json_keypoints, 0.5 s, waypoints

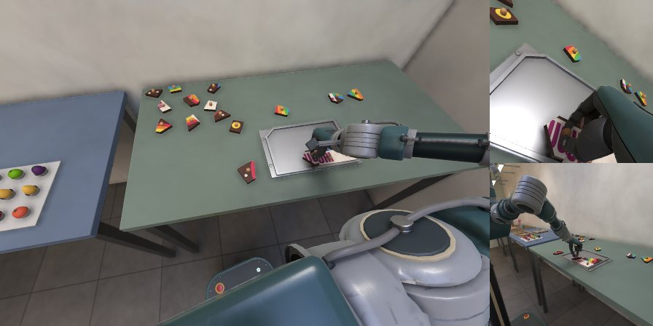R 365 -383 49, 2 1 -100, 96 -29 1, 3, tips 15 33 124, 16 57 126, 6 45 64, -10 42 57, -22 41 53. Base. Head -22 58. Camera 115 -31 572, 49 -19 -85, -38 -93 0
{"arm": {"points": [363.0, -384.5, 168.8, 353.7, -379.5, 48.7, 376.0, -386.3, 48.9], "thumb": [14.8, 32.6, 124.4], "index": [15.8, 57.0, 126.0], "middle": [6.3, 45.0, 64.4], "ring": [-10.0, 42.0, 57.5], "little": [-21.5, 40.9, 52.5]}, "base": [0.0, 0.0, 0.000], "head": [-0.385, 1.016]}

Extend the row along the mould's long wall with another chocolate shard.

{"arm": {"points": [361.3, -384.3, 161.9, 356.2, -380.4, 41.6, 375.4, -387.0, 42.3], "thumb": [15.3, 40.0, 122.6], "index": [16.6, 50.0, 123.5], "middle": [6.3, 44.3, 64.9], "ring": [-10.1, 42.2, 57.2], "little": [-21.1, 40.9, 52.5]}}
